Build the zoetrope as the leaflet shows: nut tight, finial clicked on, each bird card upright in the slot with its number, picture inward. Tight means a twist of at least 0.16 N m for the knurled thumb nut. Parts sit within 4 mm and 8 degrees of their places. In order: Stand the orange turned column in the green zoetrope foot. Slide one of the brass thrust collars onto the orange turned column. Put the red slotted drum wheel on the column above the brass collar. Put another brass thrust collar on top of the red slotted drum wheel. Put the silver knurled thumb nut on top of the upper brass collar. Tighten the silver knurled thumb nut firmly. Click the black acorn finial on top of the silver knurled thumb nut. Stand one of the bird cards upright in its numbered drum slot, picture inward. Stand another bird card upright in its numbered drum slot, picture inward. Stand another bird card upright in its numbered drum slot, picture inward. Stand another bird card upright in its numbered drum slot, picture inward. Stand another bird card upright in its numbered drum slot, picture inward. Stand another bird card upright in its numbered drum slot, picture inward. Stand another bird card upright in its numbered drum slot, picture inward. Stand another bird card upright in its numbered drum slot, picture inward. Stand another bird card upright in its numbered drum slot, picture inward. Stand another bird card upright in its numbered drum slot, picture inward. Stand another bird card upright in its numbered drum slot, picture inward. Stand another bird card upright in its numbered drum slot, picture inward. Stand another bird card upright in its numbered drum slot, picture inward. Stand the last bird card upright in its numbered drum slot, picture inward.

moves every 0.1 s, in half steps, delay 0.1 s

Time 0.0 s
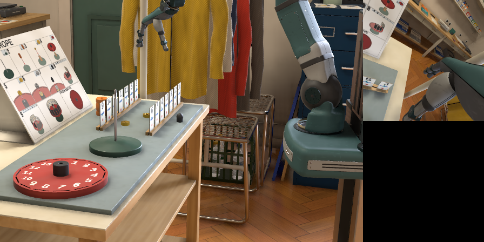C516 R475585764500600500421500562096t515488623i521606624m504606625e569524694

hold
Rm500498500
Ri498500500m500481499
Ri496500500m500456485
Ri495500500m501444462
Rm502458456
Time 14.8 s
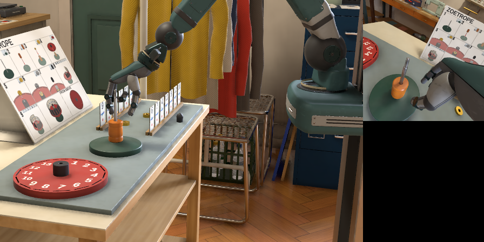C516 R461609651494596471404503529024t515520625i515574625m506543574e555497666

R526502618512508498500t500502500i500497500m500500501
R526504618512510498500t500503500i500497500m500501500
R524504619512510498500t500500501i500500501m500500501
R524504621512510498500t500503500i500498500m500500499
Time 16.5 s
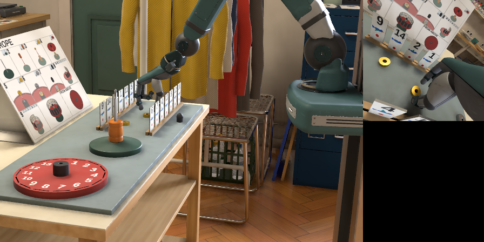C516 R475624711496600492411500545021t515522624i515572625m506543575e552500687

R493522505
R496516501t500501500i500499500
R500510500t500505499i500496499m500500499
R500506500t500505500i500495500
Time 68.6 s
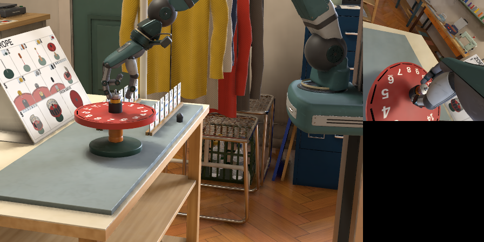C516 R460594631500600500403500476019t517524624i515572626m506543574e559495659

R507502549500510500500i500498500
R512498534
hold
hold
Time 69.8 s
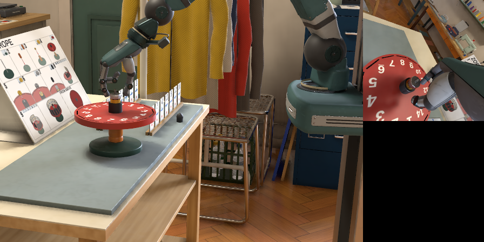C516 R457594637497600508405500469021t515522624i515571626m506543574e558495661

R500500487517472511500
R506500487517472513500
R509500488517472513500
R507500489517472513500
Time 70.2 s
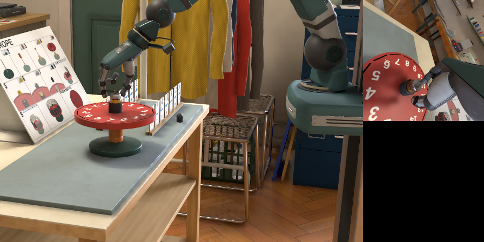C516 R456594635487597519413498450021t515522624i515571626m506543574e558495660

R507502489517474513500
R507502489519474512500
R507502489519474512500
R507502489517476511500
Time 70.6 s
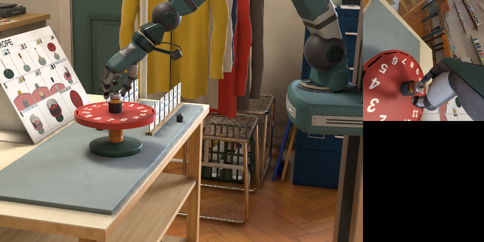C516 R457594634474592528425498434021t515522624i515571626m506543574e560495659

R505500492513482508500
R504500494508490505500
R501500497
hold
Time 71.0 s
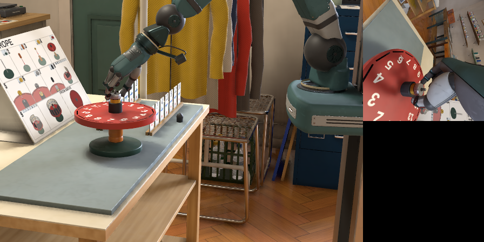C516 R457594632465588532433500426021t515522624i515571626m506543574e561494659

Rt500505500i500494500
R500500500500500500500t500511500
Ri500494500
Rt500499500i500493500
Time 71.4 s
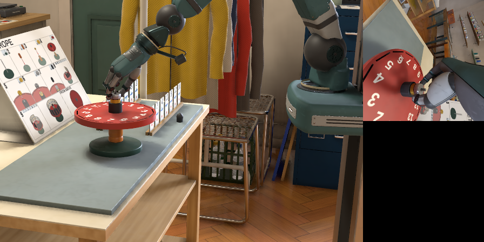C516 R457595632465588532433500426013t515527625i515567626m506543574e561494659

Rt500503499i500495499
Rt501511497i502488496m500500498
Rt501519495i503483494m500500497
Rt500512497i501490497m500500497
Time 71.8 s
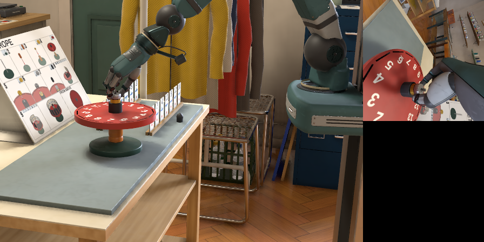C516 R457595632465588532433500426011t516528624i516564625m506544573e561494659

Rt500510497i501491497m500500497
Rt500512497i501489497m500500497
Rt500509498i501492498m500500497
Rm500500497
Rm500500497
R500500500499502498500m500500497
R498498501494510494500
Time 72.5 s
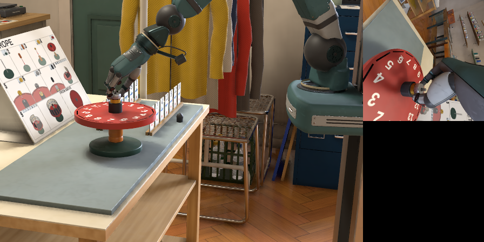C516 R457595632465588532433500426012t516528624i515565625m506544567e561494659

R496498501487518488500m500500497
R496498501484522485500
R496498501484524485500
R496498501482526485500m500501499
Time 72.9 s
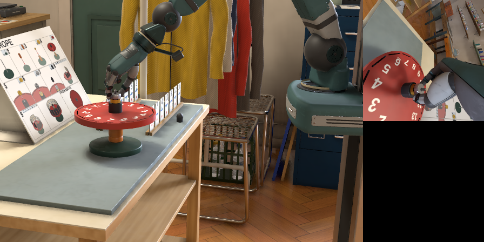C516 R457594632475593528425500433012t514528624i515564625m506544564e560495659

R495498504481528488500
R496498506481530488500t503511497i501491497
R496498506481530488500t504513497i502489497
R498498505480530490500t505515496i502487496
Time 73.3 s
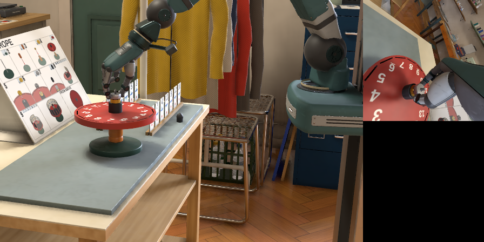C516 R457594632489598519414500449012t513528624i515564625m506545563e558495659

R498498505480532490500t505517495i502486496
R498498505478532491500t506519494i502484495
R498498507478532493500t507520494i502483494
R498498507477532495500t508520494
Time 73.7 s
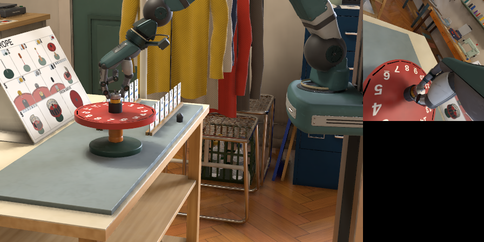C516 R457594632499600505405500470011t511528624i516563625m506545563e557496660

R498500507477534495500t509520494
R499500509478532497500
R501500508478532497500t511520494
R501500508477532500500
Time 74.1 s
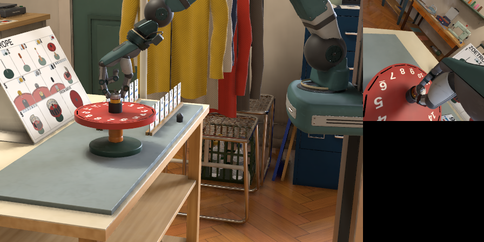C516 R457594632501599489400500492011t509529624i515563625m506545563e558496660

R502500510477530502500t513519494
R502500510477530502500
R501502508479526501500
R501500508485518501500
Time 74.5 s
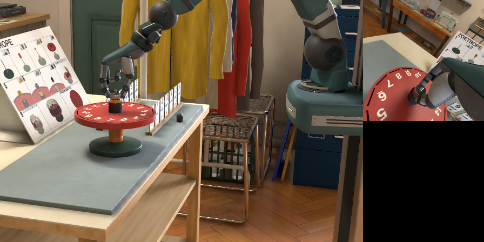C516 R457594633496596474401500513011t509529624i515564625m506545563e559495661

R500500506t514520494
hold
Rt515520494i502484495
hold
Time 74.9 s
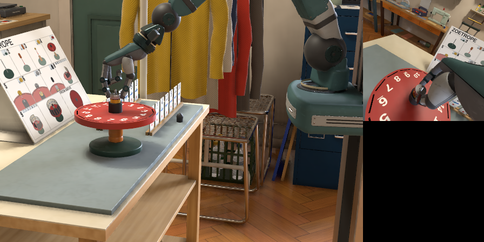C516 R457594633493595468402500521011t509529623i515564625m506545563e560494661

hold
R500500506
R499500509
R499500509500502500500
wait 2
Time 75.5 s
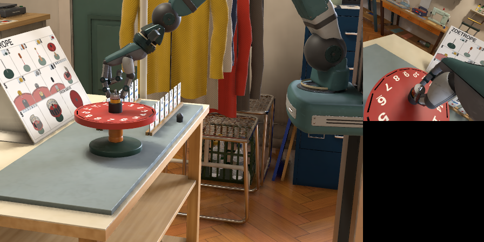C516 R457595634493595468402500521011t515529624i515564625m506545563e560494662

Rt511520494
R497498499496504501500
R498500501491510503500
R498500501485516505500
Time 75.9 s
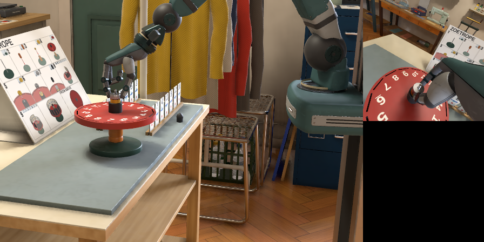C516 R457595634492594467403500522011t515529624i515564625m506545563e560494662

R498500501482518504500
R498500501482518504500
R498500501481518507500
R498500501482518509500
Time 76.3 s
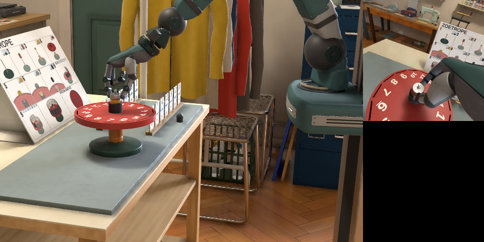C516 R458595634485590458406500534010t514529624i515564625m506545563e561494662

R498500501482516509500
R496500501486514507500
R496500499491508503500
hold
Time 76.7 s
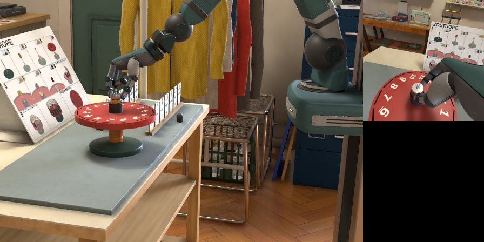C516 R458595634476583450410500543010t514529624i515563625m506545563e561493662

hold
R499500498500500500500
hold
hold
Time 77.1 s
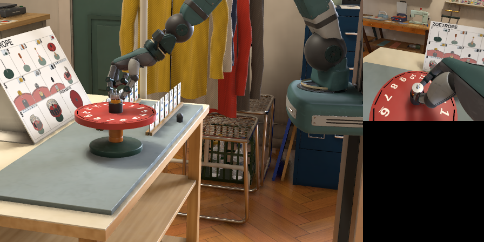C516 R458595634476583450410500543009t514530624i515564625m506545563e562493662

hold
R499500498500500500500
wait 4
Rt506510497i501490497
Rt501501500i500499500
Rt500498500i500502500
Rt501496500i500504500
Rt501493500i500506500m500500502
Rt501492500i500506500m500499506
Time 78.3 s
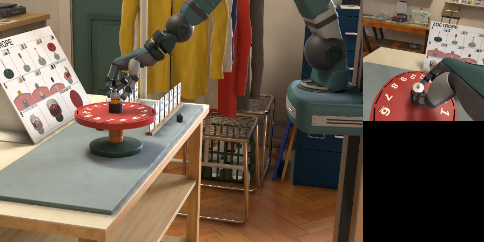C516 R458595634476583450410500543016t514527624i515569626m506545563e562493662

Rt501495500i500503500m500498508
Rm500499507
Rm500500505
hold
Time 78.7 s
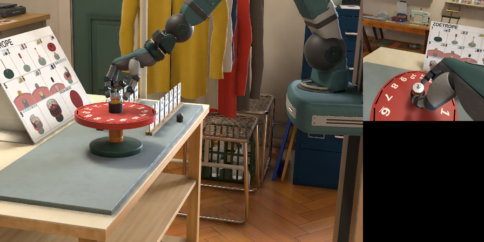C516 R458595634476583450410500543021t515522624i515572626m506543572e562493662

Rm500500502
Rm500500502
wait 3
R501500497498500501500
hold
R501500497
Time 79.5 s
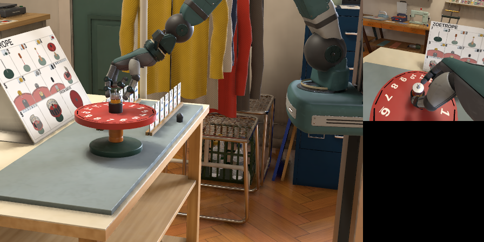C516 R458595634476583450410500543022t515522624i515572626m507543574e562493662

hold
hold
R496498499508494499500
R489496500516486498500
R490496497523480498500
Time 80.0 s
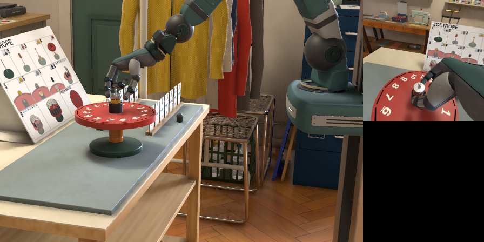C516 R458595633478585452409499540022t515522624i515572626m507543574e561493662

R495498498526476497500
R499496496528472496500
R499498496526472497500
R498498494526472497500
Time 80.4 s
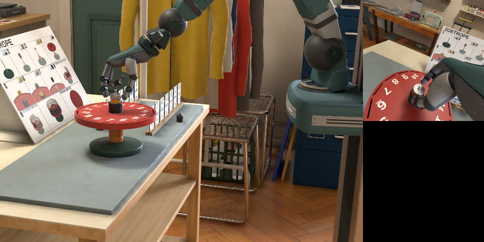C516 R457594633486592464403495525022t515521624i515572626m507543574e561494662

R498498494526472497500
R498498494526472497500
R498498494525472498500
R498498494524470496500
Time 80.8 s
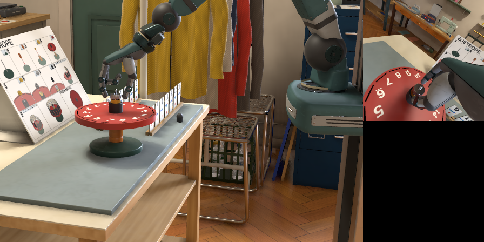C516 R457594633494598480400495504022t515521624i515572626m507543574e560494661

R499500498524470496500
R505500507520474497500
R510500516516482498500i500498500
R514498527510492498500t500504500i501494499m500500499
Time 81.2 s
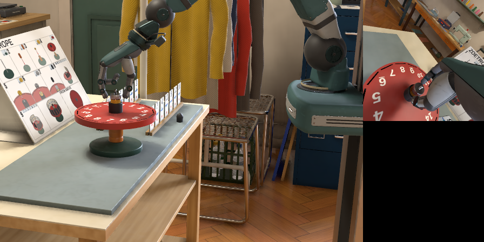C516 R457595634499600496401499484022t515521624i515572626m507543574e558495661

R515502531504500499500t500499501i500499500m500501500
R512502521t500500501
Rt500499500m500500501
hold
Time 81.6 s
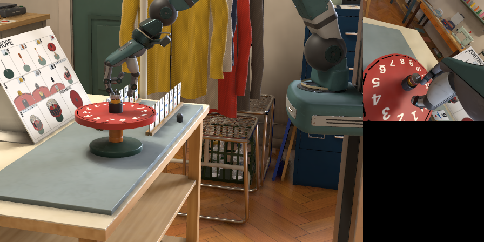C516 R460595639500600500402500481021t515522625i515570625m507544574e560494662

hold
R490500497504492501500
R482500492510484503500
R478500487515476505500
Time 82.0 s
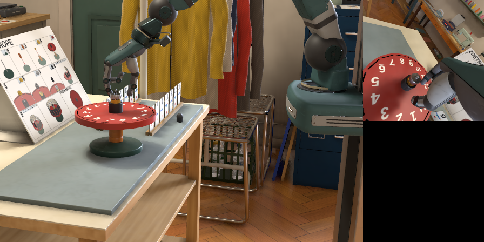C516 R459594639500600502403500477020t515522624i515571626m507543575e560494662

R482500485517472507500
R491498486518472508500
R502500487517472511500
R506500487517472513500
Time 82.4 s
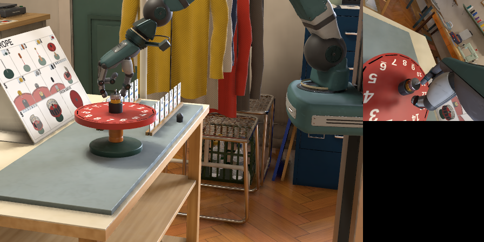C516 R456594636492598515410499457020t515522624i515571626m507543575e558496660

R508500487517472513500
R506500487517472513500
R507502489517472513500
R507502489517474513500
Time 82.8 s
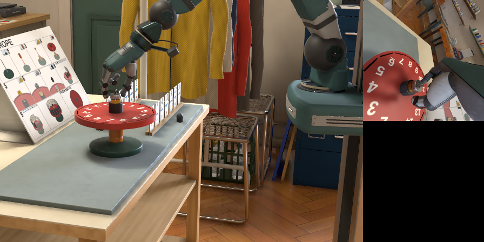C516 R457594634480595524419498441020t515522624i515571626m507543575e559495660

R509502488517474513500
R507502489517476511500
R505500492513482508500
R502500495508490505500
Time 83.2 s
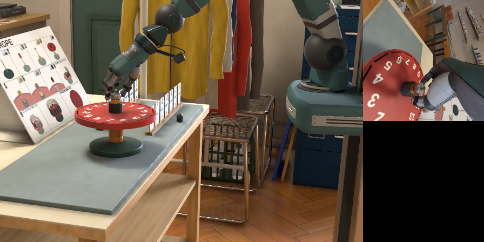C516 R457595632467589531432500427020t515522624i515571626m507543575e561494659

hold
hold
R500500500500500500500t500506500i500493500
Rt500502500i500497500
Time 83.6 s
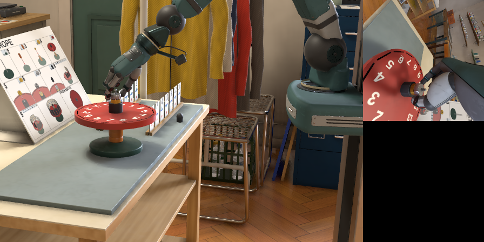C516 R458595632465588532433500426020t515522624i515571626m507543575e561494659

Rt500508499i501491498m500500498
Rt500504500i501494500m499500500
Ri500498500
Rt500503499i500496499m499500500
R500500500t501511497i502489496m500500497
Rt502518494i503482493
